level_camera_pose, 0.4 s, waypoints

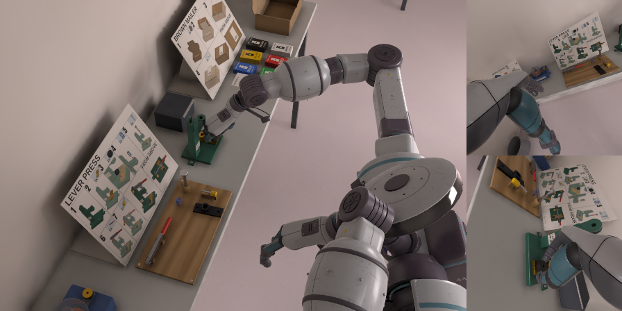R -82 1424 1311, -25 91 34, -81 -1 -58, 12, tips 22 35 153, 23 79 155, 9 55 79. L 143 1114 639, 0 100 0, 100 0 -6, 119, tips 21 14 152, 30 -130 154, 6 -130 154. Base. Camera 1460, -1 76 65, 100 1 0
R479856578475591534419499442012t500500500i500500500m500500500 L536779410500600500600500494119t500500500i500500500m500500500 B500500500

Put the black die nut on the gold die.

R479856578475591534418499442015t500498500i500501500m500500501 B501500500
